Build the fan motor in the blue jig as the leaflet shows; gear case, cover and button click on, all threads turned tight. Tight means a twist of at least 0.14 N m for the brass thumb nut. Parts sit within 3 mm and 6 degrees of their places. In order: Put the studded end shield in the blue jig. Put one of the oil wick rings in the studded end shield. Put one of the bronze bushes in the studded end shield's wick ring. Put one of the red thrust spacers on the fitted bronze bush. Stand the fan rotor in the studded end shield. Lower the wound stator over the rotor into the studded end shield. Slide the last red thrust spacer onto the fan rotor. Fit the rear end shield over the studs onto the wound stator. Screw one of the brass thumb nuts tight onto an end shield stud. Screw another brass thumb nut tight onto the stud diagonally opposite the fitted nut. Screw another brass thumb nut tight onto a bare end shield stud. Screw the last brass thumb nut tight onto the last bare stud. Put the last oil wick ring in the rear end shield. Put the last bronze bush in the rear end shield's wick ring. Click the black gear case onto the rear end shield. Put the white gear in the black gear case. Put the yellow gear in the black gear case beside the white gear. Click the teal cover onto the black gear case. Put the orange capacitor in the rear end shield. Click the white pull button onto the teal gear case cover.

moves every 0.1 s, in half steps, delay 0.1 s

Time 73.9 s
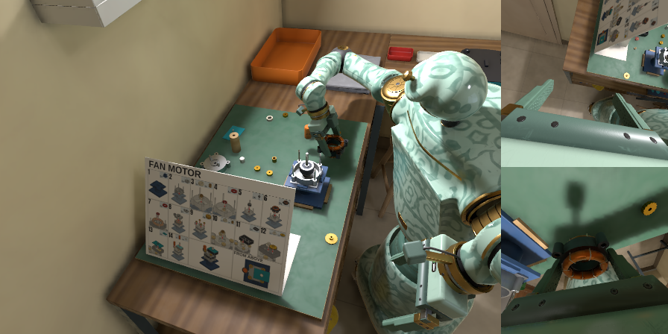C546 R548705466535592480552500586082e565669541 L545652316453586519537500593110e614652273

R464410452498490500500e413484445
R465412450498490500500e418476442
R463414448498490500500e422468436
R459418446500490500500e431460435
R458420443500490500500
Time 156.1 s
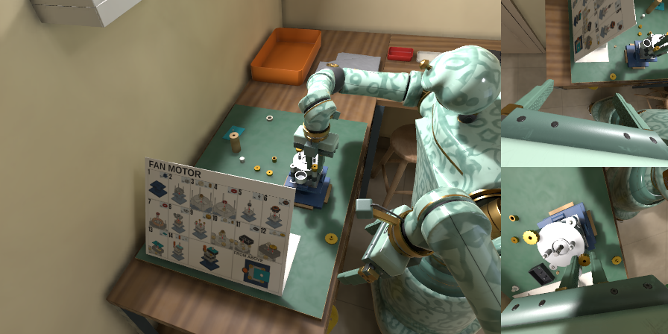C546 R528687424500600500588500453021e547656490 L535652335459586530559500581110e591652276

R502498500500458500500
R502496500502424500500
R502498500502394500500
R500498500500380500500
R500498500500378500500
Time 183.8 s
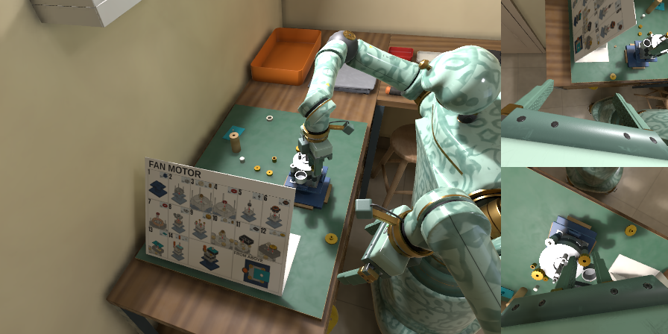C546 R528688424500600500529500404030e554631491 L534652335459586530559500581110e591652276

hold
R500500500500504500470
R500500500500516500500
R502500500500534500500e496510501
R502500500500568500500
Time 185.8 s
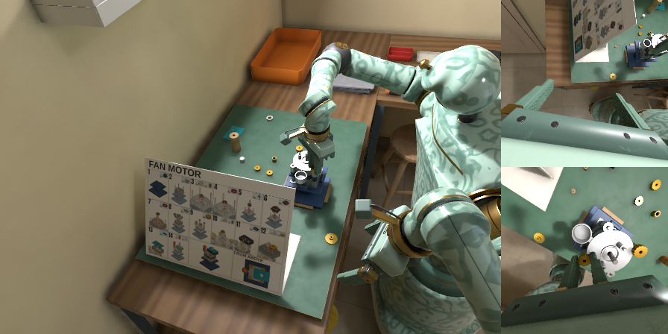C546 R528688424500600500466500594021e551640493 L534652335459586530559500581110e591652276

R502500500500618500500
R502500500500618500500
R502500500500618500500
R502500500500610500500
R502500500500570500500
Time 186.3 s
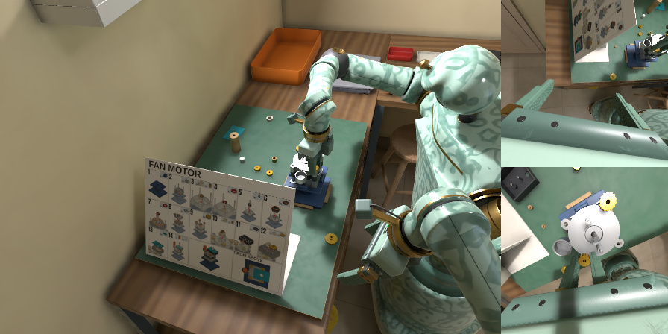C546 R528688424500600500571500570021e549645492 L534652335459586530559500581110e591652276

R500500500500528500500
hold
hold
R502500500500548500500
R502500500500586500500e494524499
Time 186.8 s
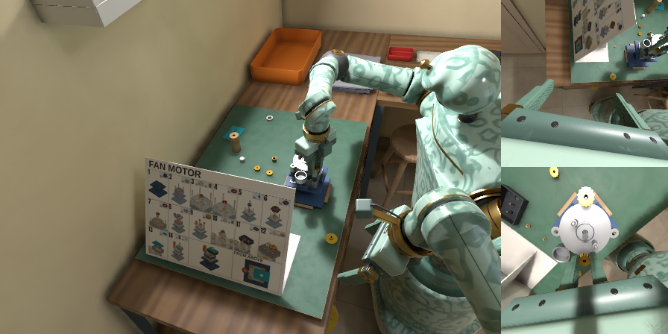C546 R528688424500600500581500559021e549646492 L534652335459586530559500581110e591652276

R502500500500570500500
hold
hold
R502500500500502500500
hold
R502500500500502500519
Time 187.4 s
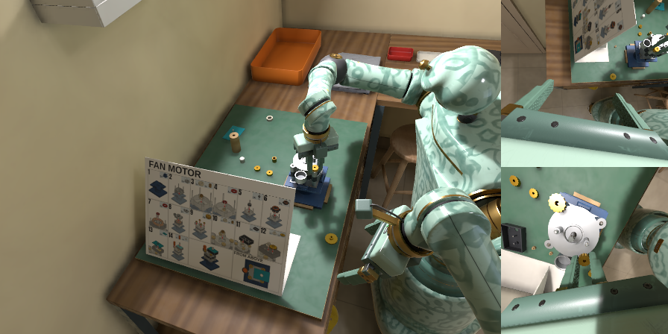C546 R528688424500600500597500523019e548649492 L534652335459586530559500581110e591652276

hold
hold
R500498500
R500494500
R500476500
R502454500500498500500
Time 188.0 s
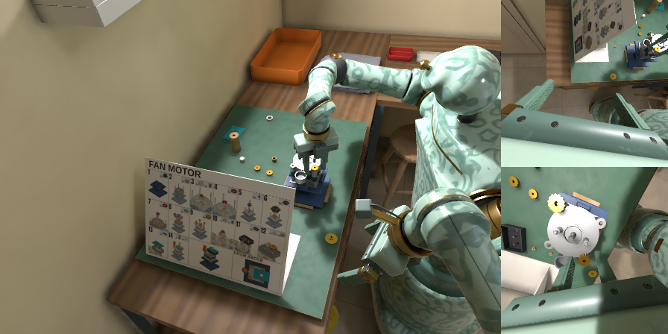C546 R528687424500600500597500523038e548648492 L534652335459586530559500581110e591652276

R500430502500492500500
R497414504500484500500
R486420514500468500500
R472440528500450500500
R453486546500434500500
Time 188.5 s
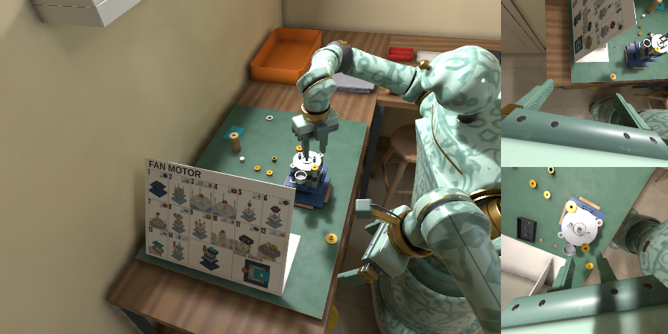C546 R525669426500600500592500539038e553633491 L535652335459586530559500581110e591652276

R439528558500422500500
R433564561500414500500
R435582559500410500500
R439592556500412502500
R444598552500422502500
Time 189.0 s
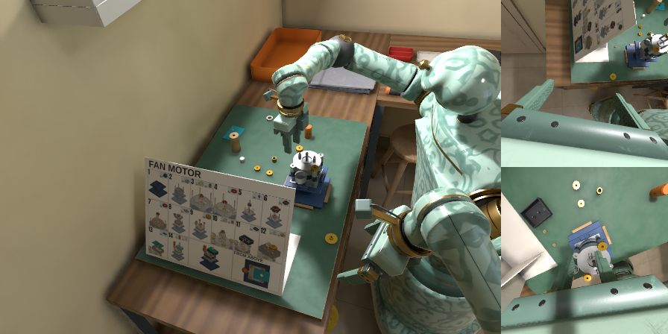C546 R511679439501600500549499587038e553637496 L534652335459586530559500581110e591652276

R446602551500450502500
R449602547500478502500
R455598542
R463588535
R476568523
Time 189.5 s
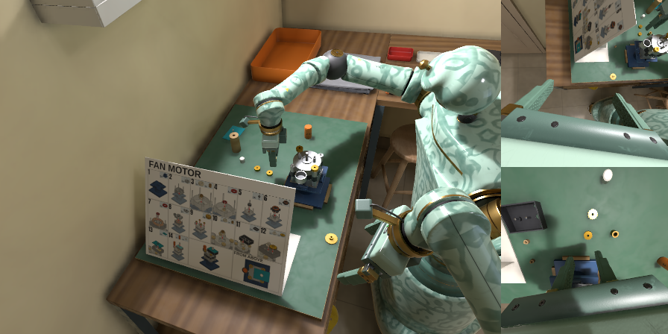C546 R496707452501600500513500599038e550653501 L534652335459586530559500581110e591652276

R488548510
R497524504
hold
hold
hold
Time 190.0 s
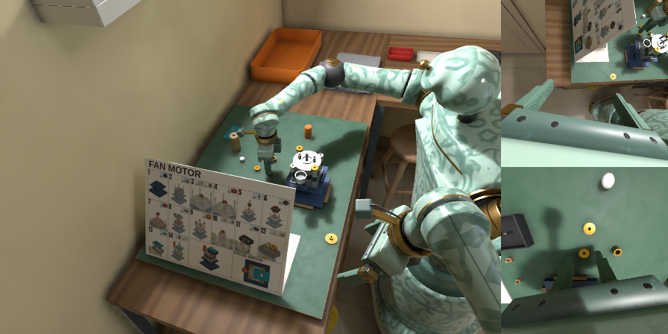C546 R494715454500600500513500599038e550657501 L534652335459586530559500581110e591652276

hold
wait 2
R500516498
R498532498
R500536500
R500528500
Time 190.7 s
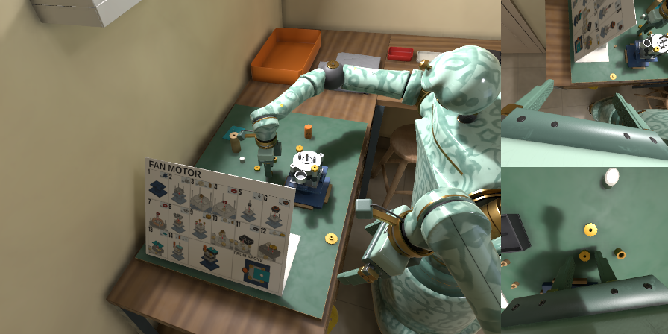C546 R493721454500600500513500599038e549660500 L534652335459586530559500581110e591652276

R502518500
hold
hold
hold
R502498500500500500462
hold
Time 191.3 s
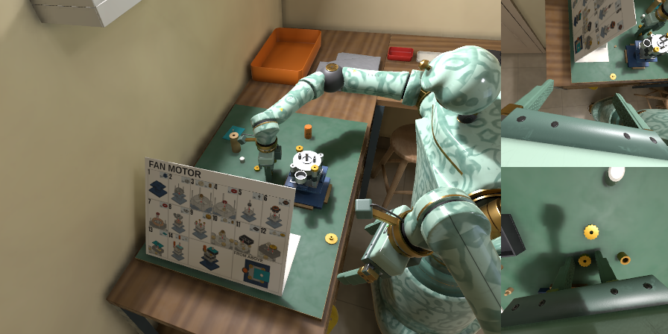C546 R493723454500600500513500599038e549662500 L534652335459586530559500581110e591652276

hold
hold
R500484500
R502458500
R507424497
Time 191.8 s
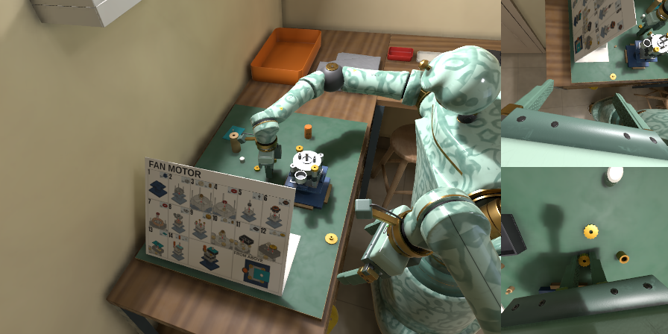C546 R493719454500600500513500599019e550659500 L534652335459586530559500581110e591652276

R517396494
R528384490500490498500
R539388485500472498500
R539406485500444498500e516448504
R534432487500418500500e512458502
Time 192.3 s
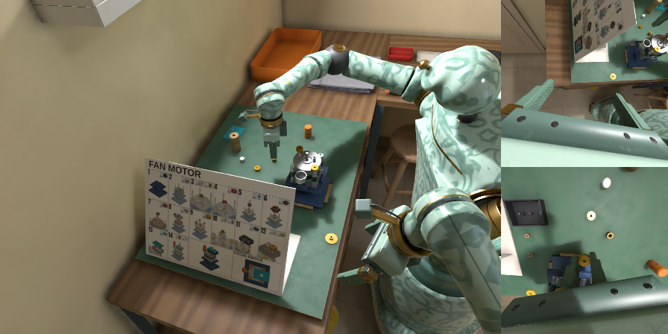C546 R500695452500600500500500600019e552646501 L534652335459586530559500581110e591652276

R532448488500402500500
R530456490500396500500
R532458488500396498500
R532462487500398498500
R534464487500396500500
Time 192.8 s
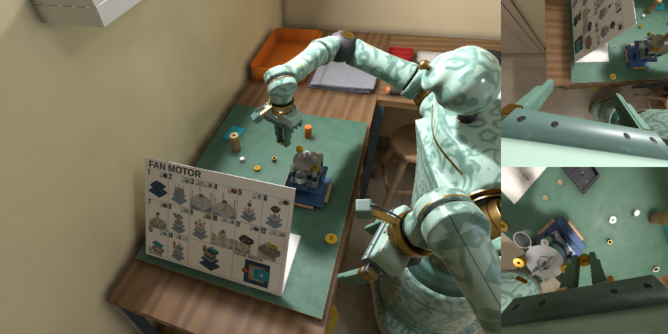C546 R508682449500600500422500563019e556636502 L534652335459586530559500581110e591652276

R536464487500396500500
R538466487500396498500
R539468485500396498500
R541472484498396498500
R543474484498396500500
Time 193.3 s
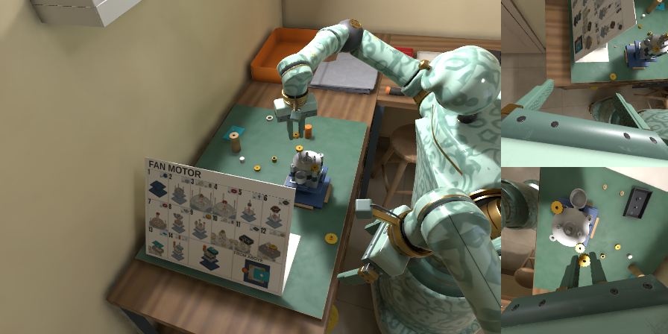C546 R517674445500600501403500475019e560628503 L534652335459586530559500581110e591652276

R545478484500396500500
R545482482500396500500
R547492481500398498500
R547504481500400498500
R542520486500418498500
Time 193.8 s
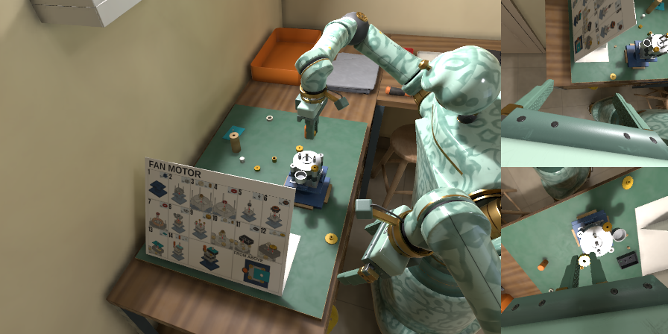C546 R530670440500600501471501404019e564623504 L534652335459586530559500581110e591652276

R528536490500448500500
R513534496500474500500
R504518499
hold
hold
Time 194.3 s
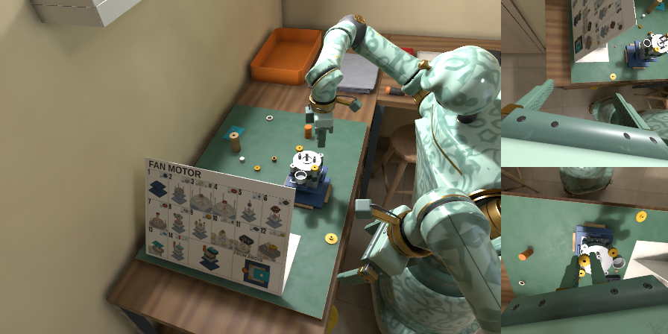C546 R534676439500600501496501400019e563626505 L534652335459586530559500581110e591653276

hold
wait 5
R502512500
R502526500
R500536500
R500534500
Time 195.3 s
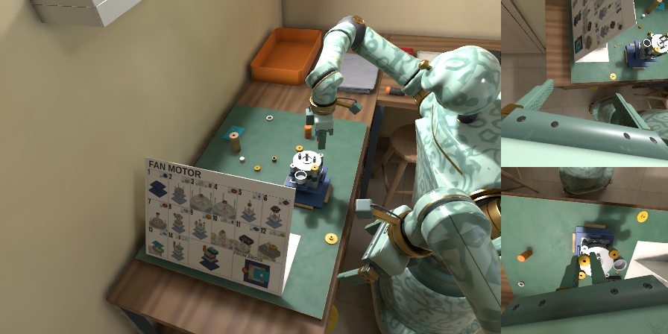C546 R534679439500600501496501400019e562627505 L534652335459586530559500581110e591652276

R502530500
R504526503
R502520502
R500512500
hold
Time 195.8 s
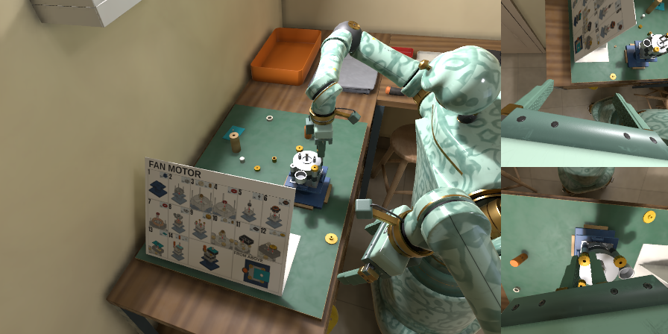C546 R534687439500600501496501400019e560631507 L534652335459586530559500581110e591652276

hold
R502502500
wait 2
R500500500500516500500
R500500498500536500500
R500500498500570500500
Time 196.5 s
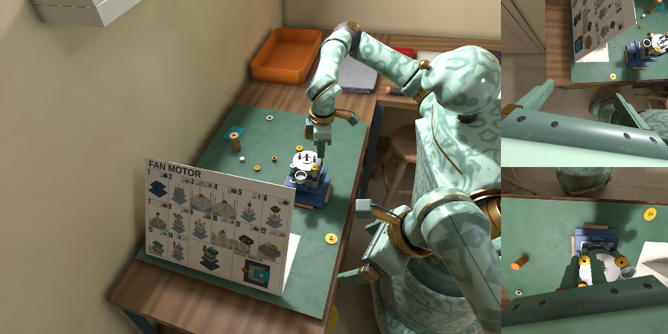C546 R534687439500600501488501401019e560631507 L534652335459586530559500581110e591652276

R502500500500598500500
R502500500500614500500
R502500500500618500500
R502500500500616500500
R502500500500616500500e491520505
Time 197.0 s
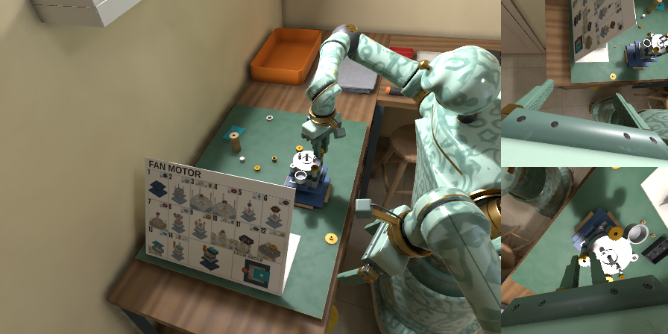C546 R534687439501600500414501449019e559633507 L534652335459586530559500581110e591652276

R502500500500616502500
R502500500500618500500
R500500498500620500500
R500500498500618500500
R500500498500618500500
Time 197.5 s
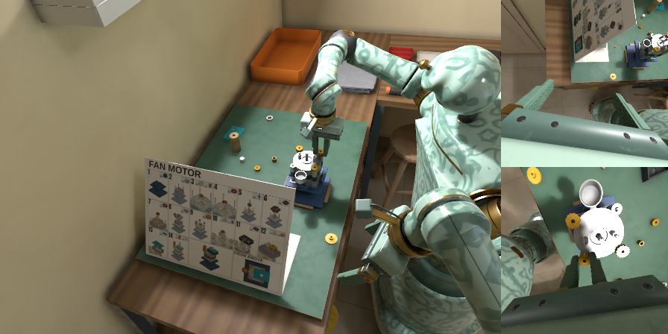C546 R534687439500600500413500549019e558638508 L534652335459586530559500581110e591652276

R502500500500616500500
R502500500500616500500
R502500500500616500500
R500500498500616500500
R500500498500618500500
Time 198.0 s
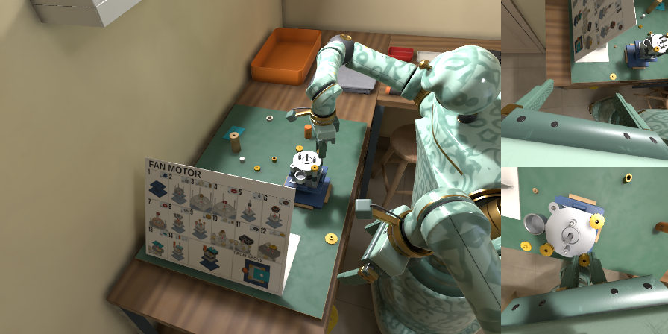C546 R534687439500600500499500600019e556642508 L534652335459586530559500581110e591652276

R500500498500618500500
R500500500500618500500
R500500500500616500500
R500500500500616500500
R500500500500616500500
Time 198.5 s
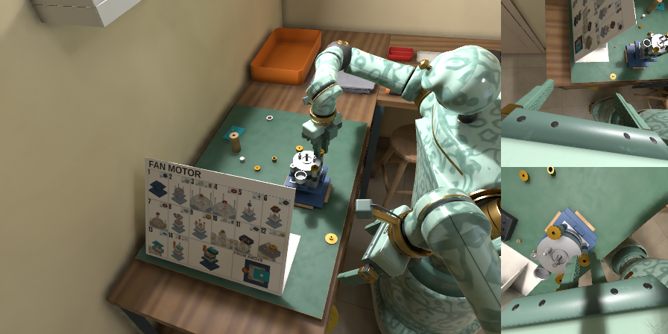C546 R534687439500600500591500541019e554647507 L534652335459586530559500581110e591652276

R500500500500616500500e491530495
R500500500500618500500
R500500498500610500500
R500500498500570500500
R500500498500528500500
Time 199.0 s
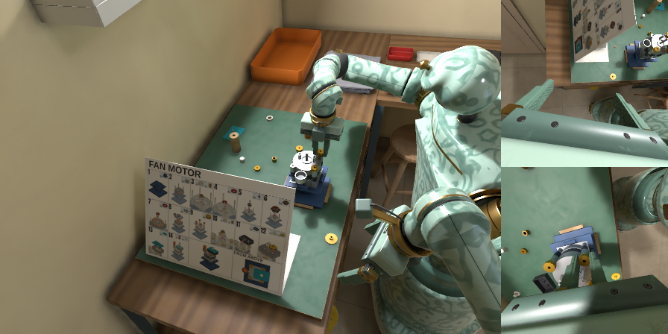C546 R534687439500600500589500455019e553653506 L534652335459586530559500581110e591652276

hold
hold
R502498500500478500510
R502498500500454500500
R502498500500422498500
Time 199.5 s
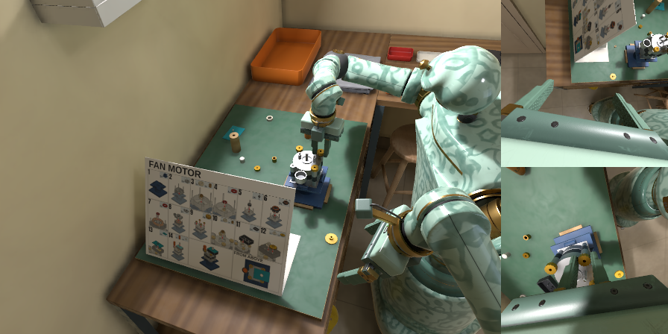C546 R534687439500600500593500463029e553653506 L534652335459586530559500581110e591652276

R500498500500394498500
R500498500500380500500
R502498500500376500500
R502498500500376500500
R500498500498374500500
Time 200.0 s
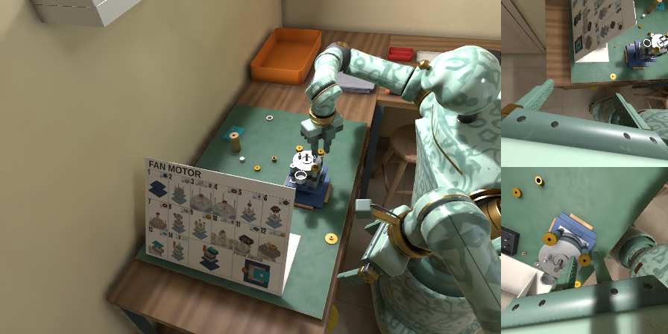C546 R534687439500600501579499561029e555646507 L534652335459586530559500581110e591652276

R500498500498376500500
R502500500500378500500
R502498500500376500500
R502498500500378500500
R500498500500378500500
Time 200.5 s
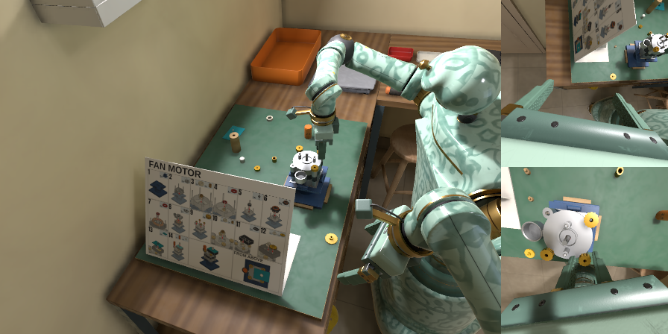C546 R534687439500600501491499600029e556641507 L534652335459586530559500581110e591652276

R502500500500376500500
R502500500500378500500
R500498500498378500500
R500498500498376500500
R500500500500376500500
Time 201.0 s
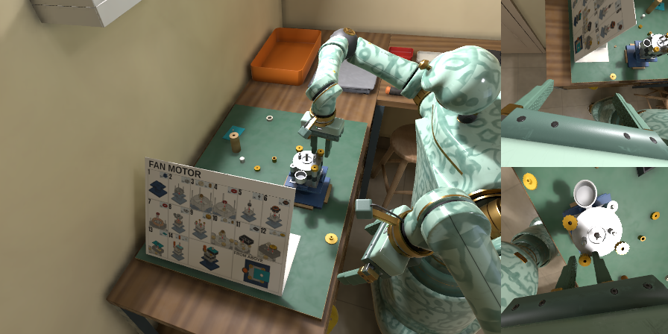C546 R534687439500600500407500537029e558637507 L534652335459586530559500581110e591652276

R502500500500376500500
R502498500500376500500
R502498500500376500500
R500498500500378500500
R500500500500378500500
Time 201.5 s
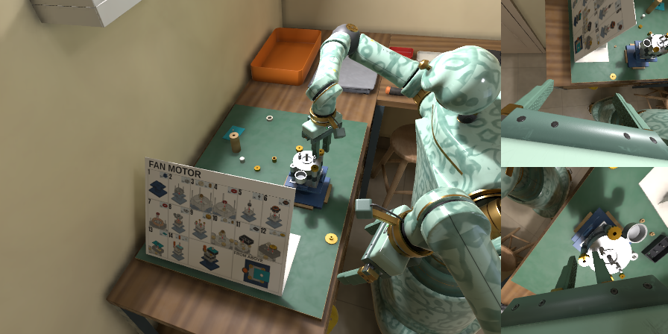C546 R534687439500600500425500433029e559633507 L534652335459586530559500581110e591652276

R500500500500376500500
R502498500500376500500
R502498500500384498500
R502498500500426500500
R500500500500470500500
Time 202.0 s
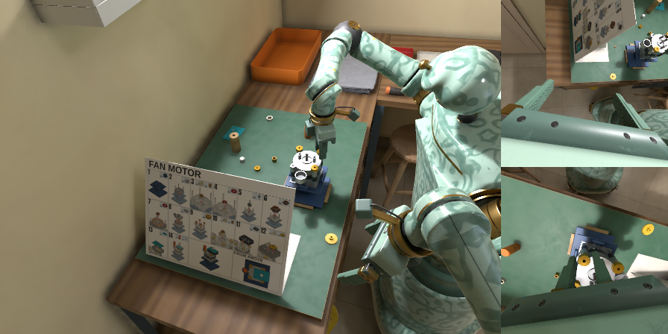C546 R534687439500600500524500403029e560631507 L534652335459586530559500581110e591652276

hold
hold
R502500500500520500471
R502500500500546500500
R502498502502580500500
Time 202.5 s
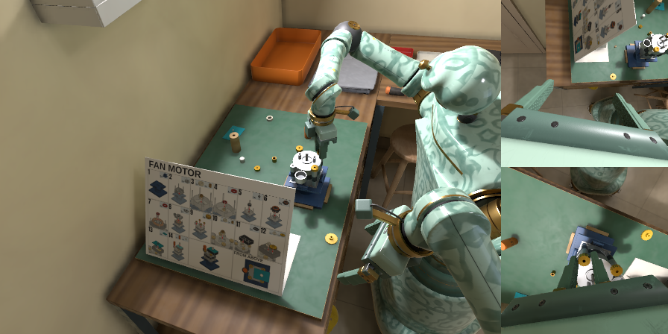C546 R534687439501600500512500401020e560631507 L534652335459586530559500581110e591652276

R500498500502606500500
R500500500500618502500
R500500500500622502500e492518501
R500500500500624500500
R500500500500624500500
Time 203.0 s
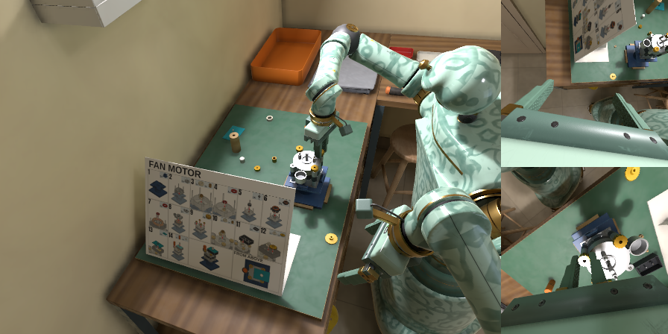C546 R534687439500600501429501430019e559633507 L534652335459586530559500581110e591652276

R500500500500624500500
R500500500500624500500
R500498500500624502500
R500498500500624502500
R500500500500624500500
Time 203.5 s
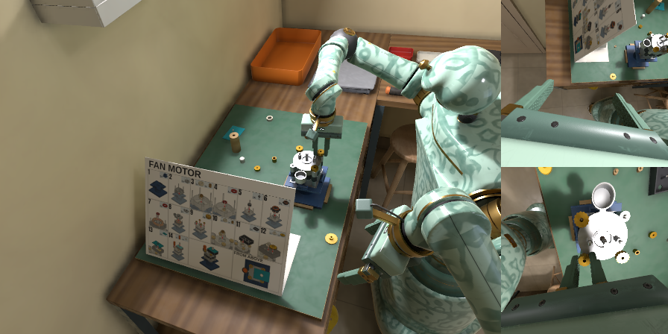C546 R534687439500600500406500533019e558637507 L534652335459586530559500581110e591652276

R500500500500624500500
R500500500500624500500
R500500500500622500500
R500500500502622500500
R500500500502624500500
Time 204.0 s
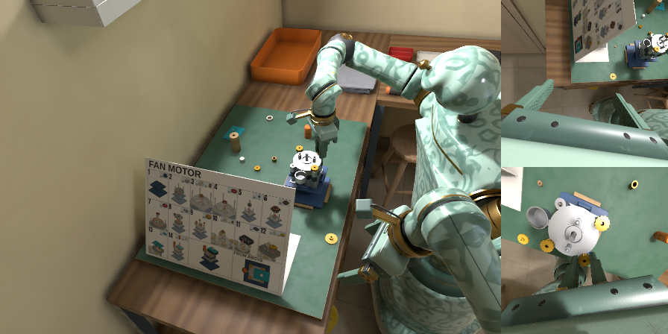C546 R534687439500600500499500600019e556641508 L534652335459586530559500581110e591652276

R500500500500624500500
R500500500500624500500
R500500500500624500500
R500498500500622500500
R500498500502624500500e491528495
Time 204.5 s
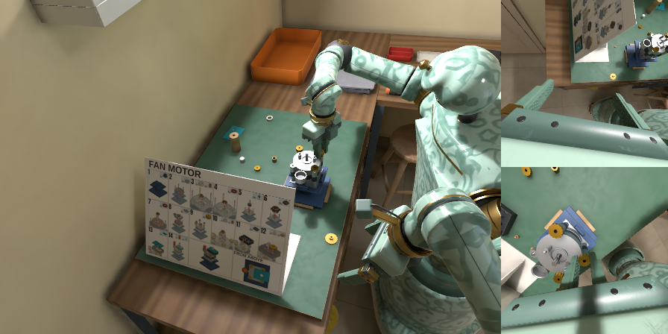C546 R534687439500600500583500555019e555646507 L534652335459586530559500581110e591652276

R500500500502624500500
R500498500500622500500
R500498500500614500500
R502498500500574500500
hold
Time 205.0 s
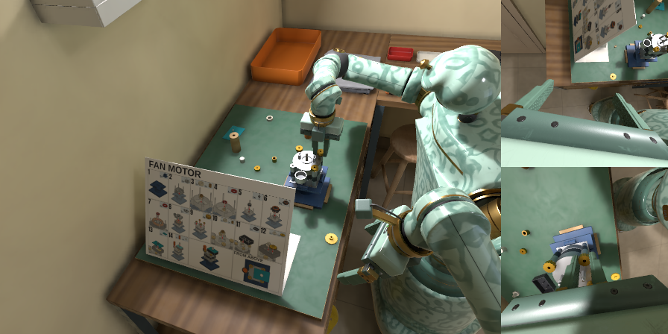C546 R534687439500600500589500455019e553652506 L534652335459586530559500581110e591652276

hold
R502498498500500500500
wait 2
R502498500500480500510
R502498500500456500500
R500498500500422500500
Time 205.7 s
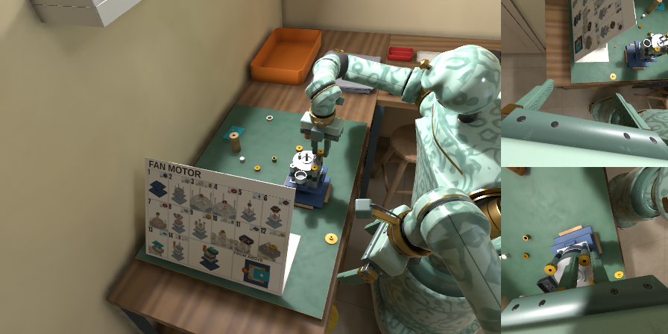C546 R534687439500600500593500463029e553652506 L534652335459586530559500581110e591652276

R500498500500394500500
R500498500500380500500
R502500500500376500500
R502500500498378500500
R502498500498376500500
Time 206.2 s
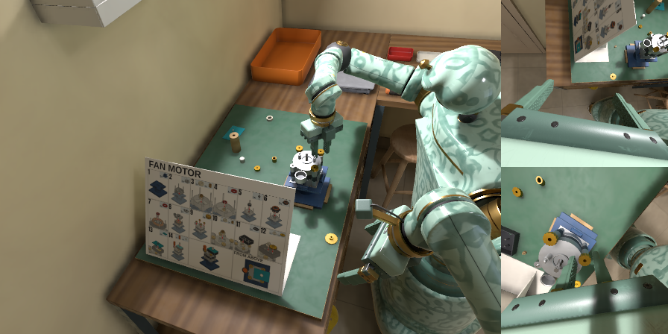C546 R534687439500600501585500552029e555647507 L534652335459586530559500581110e591652276

R502498500500376500500
R502498500500378500500
R500498500500378500500
R500498500500378500500
R500500500500376500500
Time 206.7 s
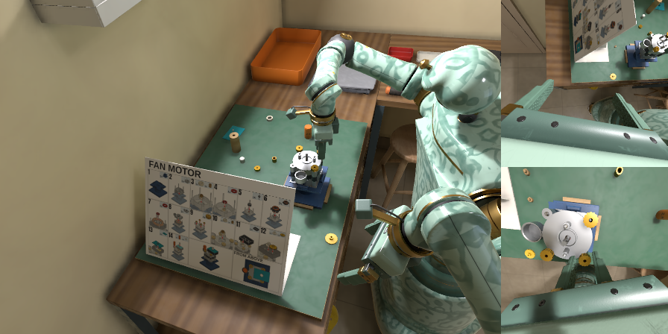C546 R534687439500600501481499598029e557640507 L534652335459586530559500581110e591652276

R502500500500376500500
R502498500500378500500e504490501
R502498500500378500500
R500498500498376500500
R500498500498376500500
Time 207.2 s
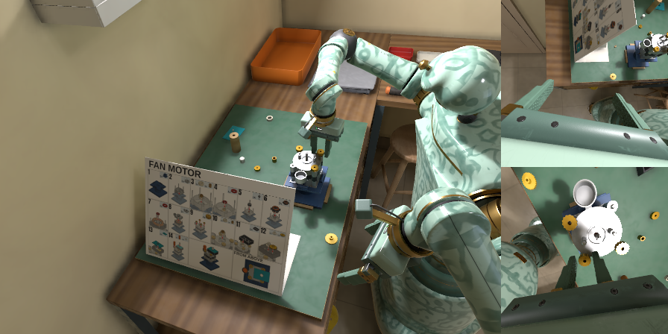C546 R534687439500600501407500537029e558637507 L534652335459586530559500581110e591653276

R502500500500376500500
R502500500500376500500
R500500500500376500500
R500498500500378500500
R502498500500378500500
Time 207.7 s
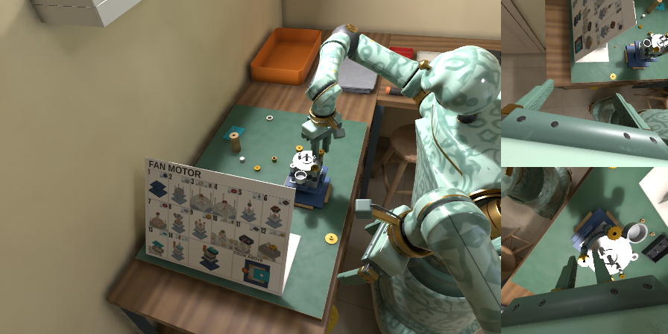C546 R534687439500600500426500433029e559634507 L534652335459586530559500581110e591652276

R502498500500378500500
R500498500500376500500
R500500500500384500500
R502500500500426500500
R502500500500472500500
